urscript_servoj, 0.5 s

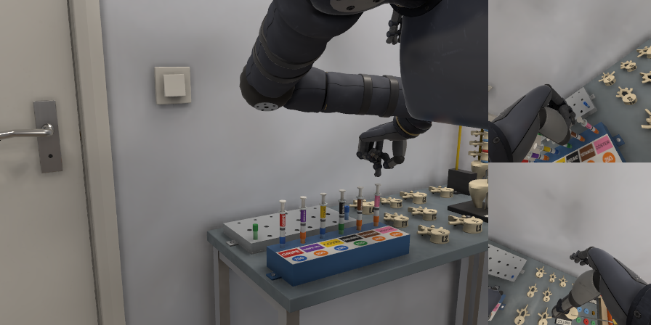R joints 91 50 -63 113 69 -97 57, 530 -206 438, 0 0 -100, 100 0 0, 96, tips 15 -12 123, 21 106 124, 4 106 125, -13 107 122, -28 104 102. L joints 66 -1 -101 100 18 -105 110, 457 -94 144, 23 4 -97, -96 -16 -23, 0, tips 23 -46 82, 17 -48 124, 6 -43 75, -10 -40 67, -23 -38 61. Torso joints 750. Camera -328 466 367, 93 -30 -21, -31 -95 -2
servoj([1.5958, 0.8800, -1.1072, 1.9800, 1.2060, -1.6844, 0.9885]) # right
rq_move(0) # right
set_thumb([0.015, -0.012, 0.123]) # right
set_index([0.021, 0.106, 0.124]) # right
set_middle([0.004, 0.106, 0.125]) # right
set_ring([-0.013, 0.107, 0.122]) # right
set_little([-0.028, 0.104, 0.102]) # right
servoj([1.1500, -0.0162, -1.7575, 1.7473, 0.3095, -1.8270, 1.9163]) # left
rq_move(255) # left
set_thumb([0.023, -0.046, 0.082]) # left
set_index([0.017, -0.048, 0.124]) # left
set_middle([0.006, -0.043, 0.075]) # left
set_ring([-0.010, -0.040, 0.067]) # left
set_little([-0.023, -0.038, 0.061]) # left
set_torso([0.750])

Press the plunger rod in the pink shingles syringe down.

servoj([1.5956, 0.8797, -1.1074, 1.9791, 1.2058, -1.6840, 0.9879]) # right
servoj([1.1107, -0.0164, -1.7892, 1.7087, 0.2706, -1.7907, 1.9316]) # left
set_thumb([0.021, -0.044, 0.080]) # left
set_little([-0.022, -0.038, 0.060]) # left
